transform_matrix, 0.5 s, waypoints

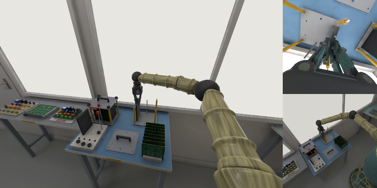R 906 -201 1045, -2 0 -100, 43 90 -1, 12. Base. Camera 138 -24 1555, 85 -23 -48, -26 -97 0
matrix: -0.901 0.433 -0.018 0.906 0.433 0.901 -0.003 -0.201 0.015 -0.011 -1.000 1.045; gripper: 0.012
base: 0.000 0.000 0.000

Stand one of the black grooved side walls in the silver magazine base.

matrix: -0.901 0.433 -0.017 0.905 0.433 0.901 -0.005 -0.201 0.013 -0.012 -1.000 1.043; gripper: 0.000
